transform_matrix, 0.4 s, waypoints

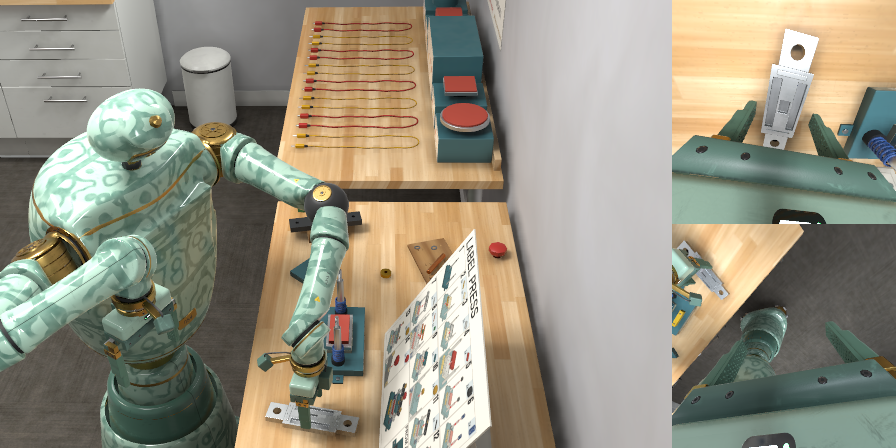R 359 -278 1143, 0 0 -100, 0 -100 0, 110. L 501 -25 845, 0 0 -100, -33 94 0, 74. Base. Camera 1171 -887 2147, -45 65 -61, 84 55 -3
right matrix: 1.000 0.000 -0.001 0.359 0.000 -1.000 0.000 -0.278 -0.001 0.000 -1.000 1.143; gripper: 0.110
left matrix: -0.945 -0.328 0.004 0.501 -0.328 0.945 -0.002 -0.025 -0.003 -0.003 -1.000 0.845; gripper: 0.074
base: 0.000 0.000 0.000

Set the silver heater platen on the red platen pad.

right matrix: 1.000 0.000 0.000 0.359 0.000 -1.000 0.000 -0.278 0.000 0.000 -1.000 1.143
left matrix: -0.945 -0.327 0.005 0.501 -0.327 0.945 -0.002 -0.025 -0.004 -0.004 -1.000 0.815
